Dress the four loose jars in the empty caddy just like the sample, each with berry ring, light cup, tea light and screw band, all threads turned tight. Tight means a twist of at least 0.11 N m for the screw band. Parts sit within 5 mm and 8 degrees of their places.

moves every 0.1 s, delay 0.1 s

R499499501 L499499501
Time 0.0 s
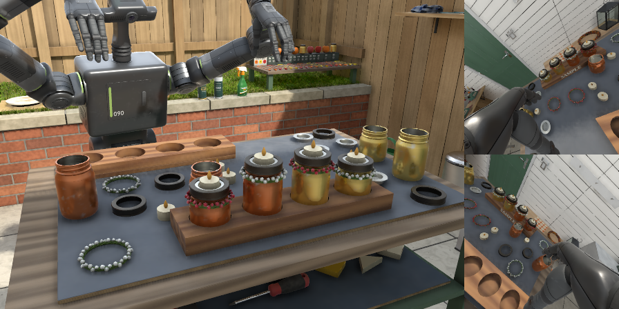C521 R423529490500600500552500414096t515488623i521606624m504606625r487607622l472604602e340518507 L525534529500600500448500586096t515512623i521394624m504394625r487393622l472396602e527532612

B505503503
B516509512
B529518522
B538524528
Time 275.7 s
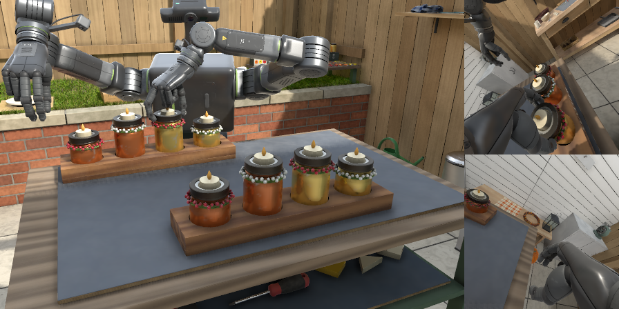C521 R404553451500600498514498401048t515515624i524579626m507578625r490540566l479539559e365532541 L458571512498600499579502561074t515498624i524409625m506408625r490457556l478458551e557536533

L500499502500450500500t500507500i500495500m500495500r500502506l501502505
L500498501500446500500t500502500m500499500r500501504l501501503
L501499500500443500500t500498500r500501507l501502504e450465510
L501499500500442500500r500501505
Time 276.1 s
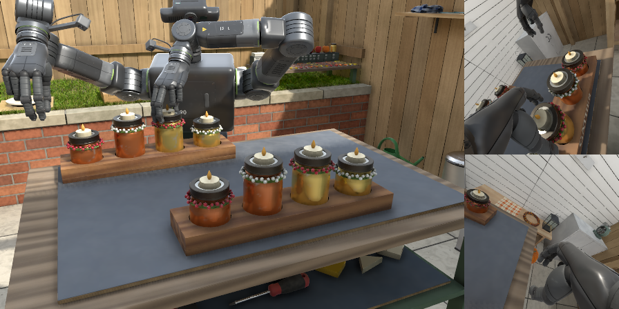C521 R404553451500600498514498401048t515515624i524579626m507578625r490540566l479539559e365531542 L458571512499600499521501598087t515505624i524402625m506403625r490459561l478460556e546522537

L501499501500443499500r500501503l501501503
L501499502500444499500i499501500r500500502l500500502e445486508
L501499501500446500500r500500501
L501499501500452500500e460507496
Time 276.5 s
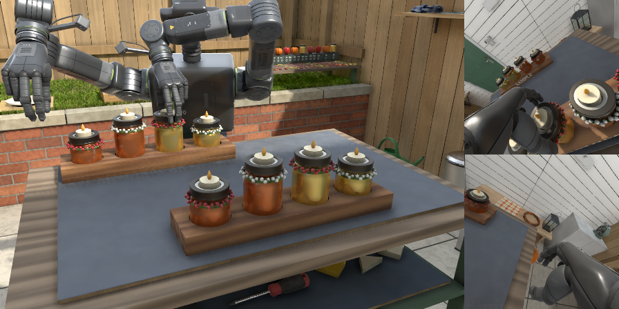C521 R404553451500600498514498401048t515515624i524579626m507578625r490540566l479539559e365531541 L458571512501600499444502583085t515503624i524403625m506403625r490460566l479461559e524512540

L501500501500464500500
L501500501500477500500
L501499502500489500500
L501499502
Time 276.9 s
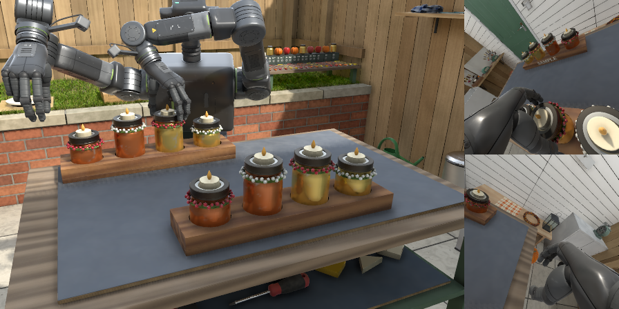C521 R404554451500600499514498401048t515515624i524579626m507578625r490540566l479539559e365531541 L458571512501600499413502549085t515503624i523403625m506403625r490460566l478461559e512514540

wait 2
Lt500496500i500503500m500503500
Lt500494500i500505500m500505500
Lt500494500i500505500m500505500
Lt500494500i500505500m500505500
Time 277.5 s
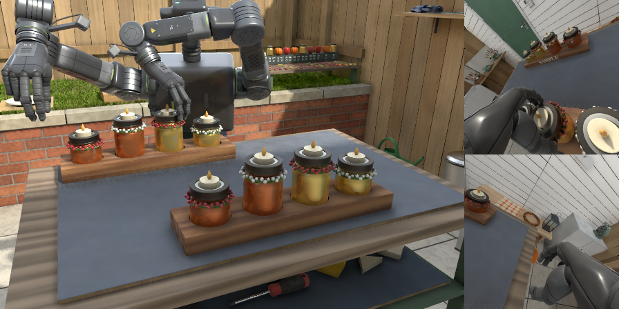C521 R404553451500600498514498401048t515515624i524579626m507578625r490540566l479539559e365531541 L458571512501600499413502549079t515500624i523406625m506406625r490460566l478461559e512514540

Lt500494500i500505500m500505500
Lt500498500i500505500m500505500
Lt500498500i500501500m500501500
Lt500486500i500506500m500505499r500500499l501500499
Lt501473498i500512500m500511498r500500497l501500497
Lt502465496i499516500m500515498
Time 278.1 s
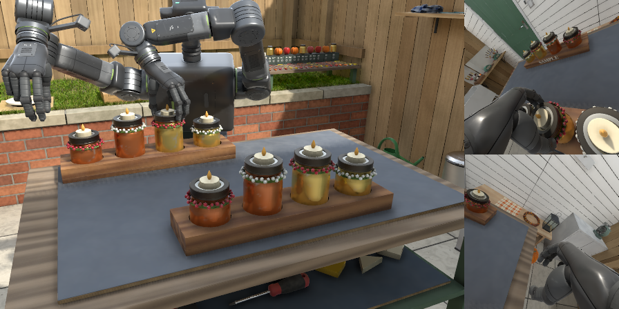C521 R404553451500600498514498401048t515515624i524579626m507578625r490540566l479539559e365531541 L458571512501600499413502549070t515496624i523411625m506411625r490460566l479461559e512514540

Li499516500m500515498r500500497l501500497
L501501501t502465495i499518499m500517498r500500497l501500498
L501503501500501500500r500500497l500500498
L501504501500506500500r500500497l500500498
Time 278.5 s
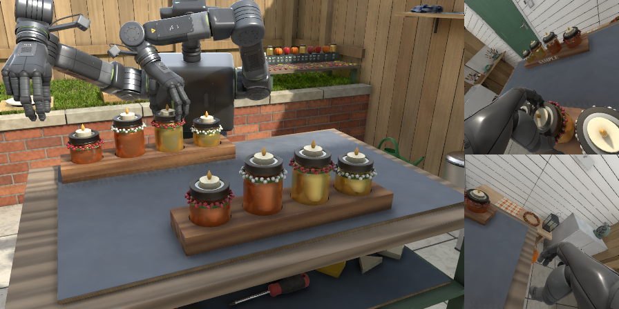C521 R404553451500600498514498401048t515515624i524579626m507578625r490540566l479539559e365531542 L458571512501600499413502549066t515493625i524412625m506412625r490460562l479461555e512514540

L501505501500514500500
L501505501500528500500t503466494i498517499r500499497l500499498e519499499
L501505501501541500500e529493503
L501505501501551500500e540497501
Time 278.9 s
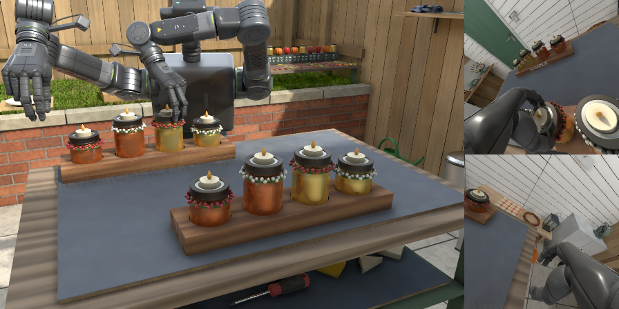C521 R404554451500600498514498401048t515515624i524579626m507578625r490540566l479539559e365531541 L458572512501600498429502571066t515493624i524412625m506412625r490460558l479460553e516514539

L500505501500555500500r499499498l500499499e548509493
L500505501500557500500e554524486
L501505501501557500500e554531486
L501505502501558500500t504466495r500498499l500499499e552536488
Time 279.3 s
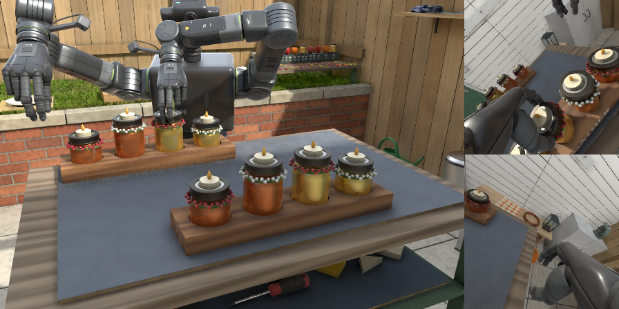C521 R404553451500600498514498401048t515515624i524579626m507578625r490540566l479539559e366531541 L458572512500600498498502600066t515493624i523412625m506412625r490459556l478459552e535516538

L500504502500558500500
L500504502500554500500
L500504502500549500500
L500504502500536500500
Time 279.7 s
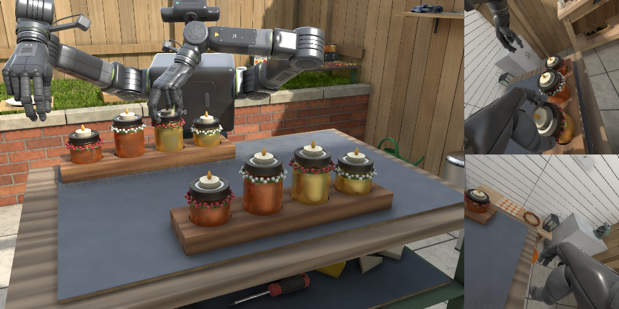C521 R404553451500600498514498401048t515515624i524579626m507578625r490540566l479539559e365532541 L458572512499600498569502573066t516494624i523412625m506413625r490457556l478458551e553531534

L500504502501524500500
L500504503501512500500t500465494m501515498
hold
L499504503500502500500t497465494e502500501
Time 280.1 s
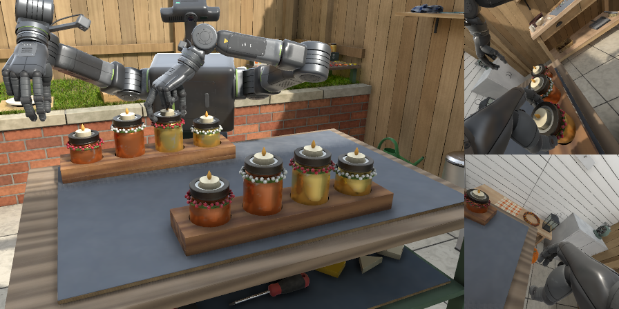C521 R404553451500600498514498401048t515515624i524579626m507578625r490540566l479539559e365531541 L459572512498600499586502551066t519494624i523412625m505413625r490457556l478458551e557539532

L499504503
hold
R500499502 Lt498473497i500513500m501511499
R498499506 L500501503t500491500i500504500m500504500
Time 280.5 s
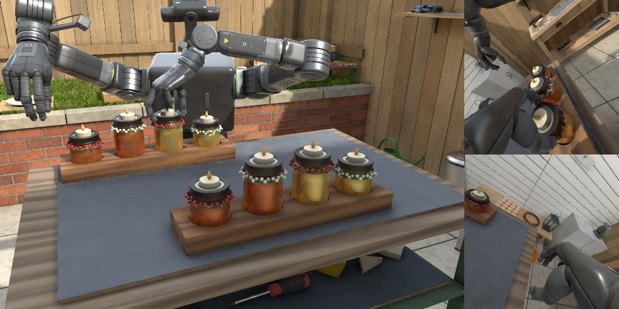C521 R404553451500600498514498401048t515515624i524579626m507578625r490540566l479539559e365531542 L459572512498600498586502550066t517494624i523412625m505413625r490457556l478458551e558538532

R495499513500502500500 L500498503t501500500i500499500m500499500
R489499524500504500500 Lt501501500i500499500m500499500
R485498535500505500500 Lt501502500i500498500m500499500
R482498544500506500500 Lt500502500i500498500m500498500
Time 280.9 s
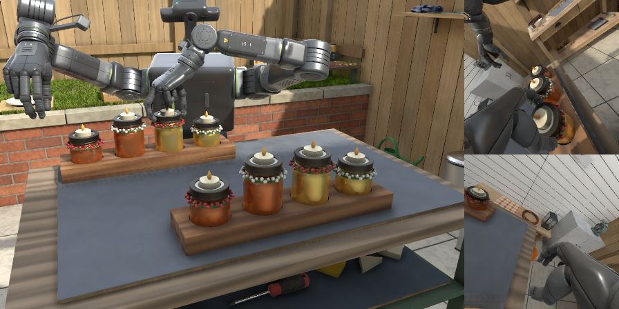C521 R401554458500600498510498401048t515515624i524579626m507578625r490540566l479539559e361532545 L458572512498600499587502550071t518497624i523410625m505411625r490457556l478458551e558538532

R480498549500507500500e470506534 L500498501t500506500i500495500m500495500r500501501l500501501
R479499550500507500500e472506536 L500496501500497500500t499508500i500492500m501491500r500501502
R478500550501507500500 L501492501500493500500t498505500i501495500m501494500r500502506l501502505
R478499551501507500500 L502487501500488500500t498501500i501499500m501498500r500501504l501501504
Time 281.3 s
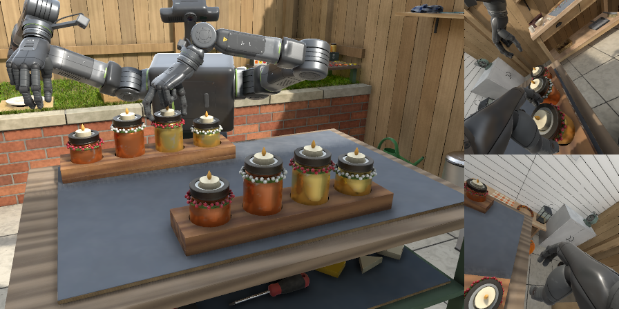C521 R392553477500600497501497400048t515515624i524579626m507578625r490540566l479539559e348534559 L458571512499600499586502552085t517504624i523403625m505404626r490458557l478459552e557538532

R479499550501507500500 L502483501500484500500r500501506l501501506
R481499546501507500500 L502479501500484500500r500501505
R483499540501506500500 L506477501500486500500t499499500l500501503
R488499529501504501500 L521476501500487500500
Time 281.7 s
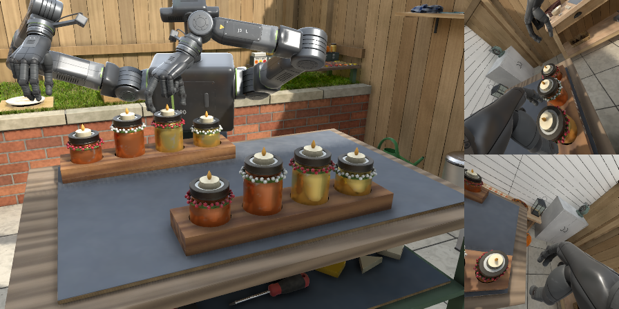C521 R383553497500600497491498400048t515515624i524579626m507578625r490540566l479539559e339541572 L459564513499600499573502568085t516504624i524404625m506404625r490460565l479461558e556531534

R494499519501502501500 L538477501500487500500r500500501l500500501e523490519
R499498509 L551482502500486500500e534495524
L556488502500485500500e537500526
L557493502500485500500e538505527
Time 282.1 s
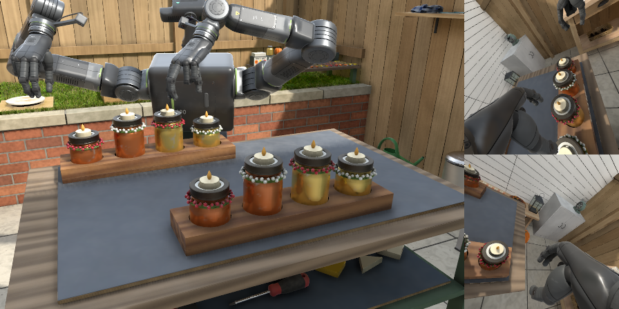C521 R381553503500600498488498401048t515515624i524579626m507578625r490540566l479539559e336545577 L474556513499600499558502581084t515503624i524404625m506404625r490460566l478461559e564527542

L557496502500485500500e537509528
L558498502500484499500e534511528
L558498502500484499500e533513529
L558498502500484499500e530513530
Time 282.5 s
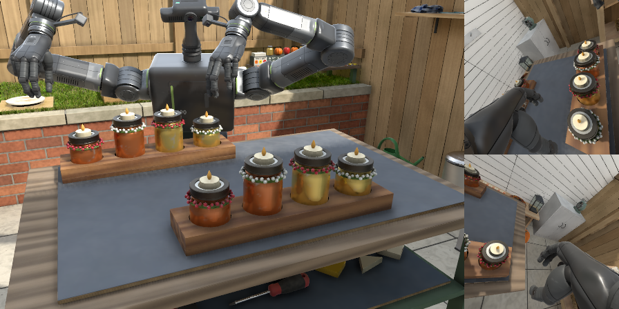C521 R380553503500600498488498401048t515515624i524579626m507578625r490540566l479539559e336545577 L498555513499600498539502592084t515503624i524404625m506404625r490460566l478461559e580531554

Re500502498 L559498502500484500500
L558499502500485500500
L558499502500485500500
L558497502500484499500
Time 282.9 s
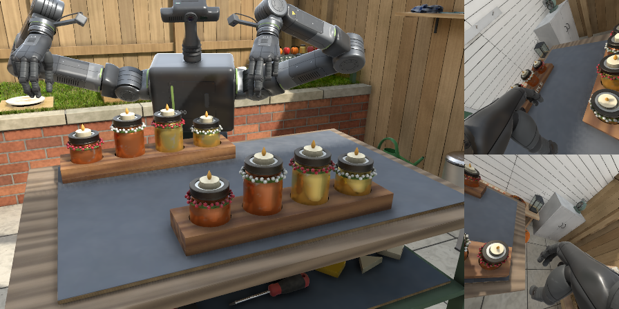C521 R381553503500600498488498401048t515515624i524579626m507578625r490540566l479539559e336546577 L522554514499600498517502599084t515503624i524404625m506404625r490460566l478461559e592538566

L556497502500484499500
L552498502500485499500e513514524
L548499502500487499500
L535499502500491500500
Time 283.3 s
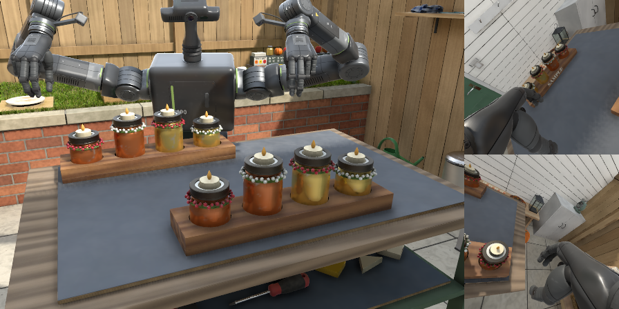C521 R381553503500600498488498401048t515515624i524579626m507578625r490540566l479539559e336545577 L545554514500600498495502600084t515503624i524404625m506404625r490460566l478461559e599546577

L522499501501494500500
L510499501
L502499501500499499500
hold
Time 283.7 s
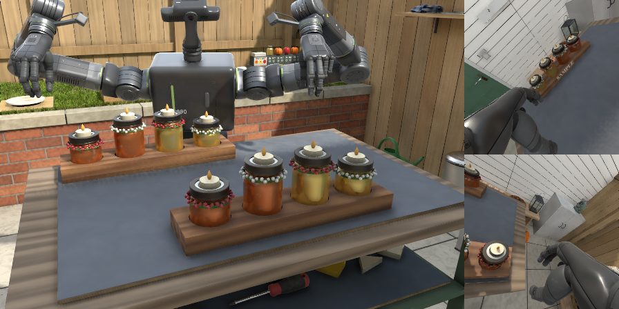C521 R381553503500600498488498401048t515515624i524579626m507578625r490540566l479539559e336545577 L553554515500600499488501599084t515503624i524404625m506404625r490460566l478461559e601549582

hold
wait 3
R499500501 L499499500
hold
hold
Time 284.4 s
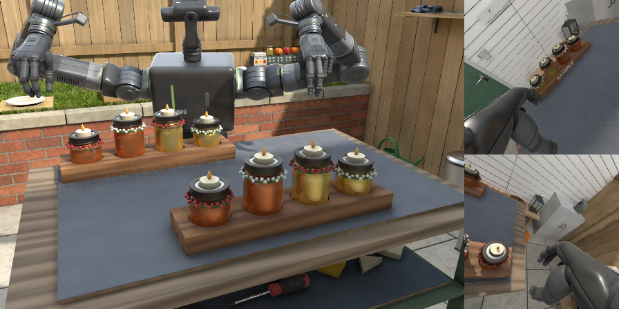C521 R381553503500600498488498401048t515515624i524579626m507578625r490540566l479539559e336545577 L553554515500600499488501599084t515503624i524404625m506404625r490460566l478461559e601549581

hold
hold
hold
hold
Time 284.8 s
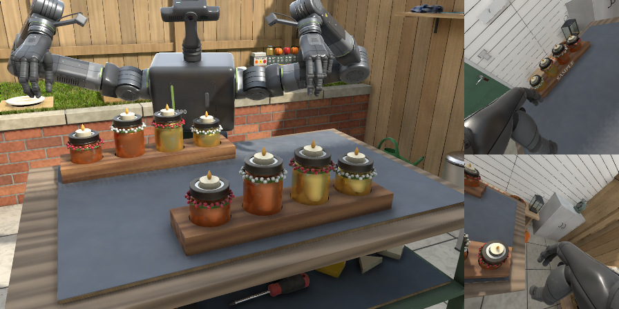C521 R380553503500600498488498401048t515515624i524579626m507578625r490540566l479539559e336546577 L553554514500600499488501599084t515503624i524404625m506404625r490460566l478461559e601549581

hold
hold
hold
hold
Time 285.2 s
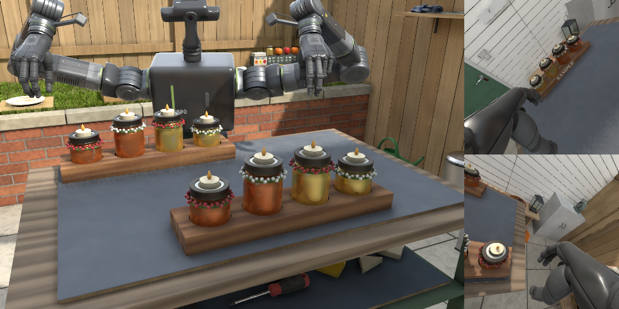C521 R380554503500600498488498401048t515515624i524579626m507578625r490540566l479539559e336546577 L553554514500600499488501599084t515503624i524404625m506404625r490460566l478461559e601549581

done
